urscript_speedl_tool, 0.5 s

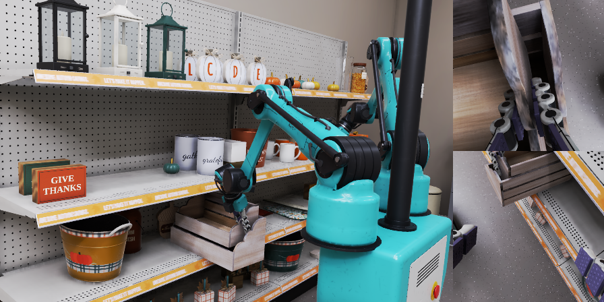R 385 249 1684, -61 79 -7, -11 0 99, 116. L 92 508 1531, 32 88 35, 70 3 -72, 9. Camera 1103, 1 14 99, 100 -4 0

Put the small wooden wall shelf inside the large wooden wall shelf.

speedl(in_tool([0.000, 0.000, 0.000, 0.00, 0.00, 0.00]), a=5) # right
rq_move(0) # right
speedl(in_tool([-0.021, -0.003, 0.040, 0.00, 0.00, 0.00]), a=5) # left
rq_move(255) # left
